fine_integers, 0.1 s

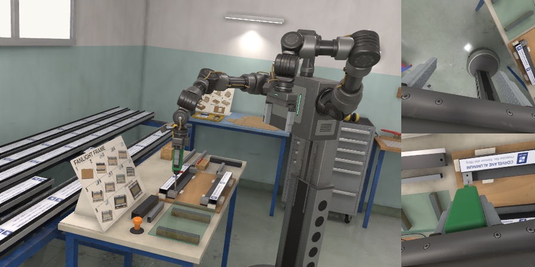R 633 -107 1018, 0 1 -100, -58 -81 -1, 42. L 486 369 1311, 0 0 -100, 0 -100 0, 110. Base. Camera 1358 1406 1593, -47 -85 -25, -88 45 11
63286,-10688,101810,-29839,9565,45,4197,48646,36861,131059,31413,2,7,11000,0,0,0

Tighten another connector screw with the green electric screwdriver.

63308,-10673,102091,-29923,9305,49,3179,48724,36829,131009,31419,3,1,11000,3,-2,-1
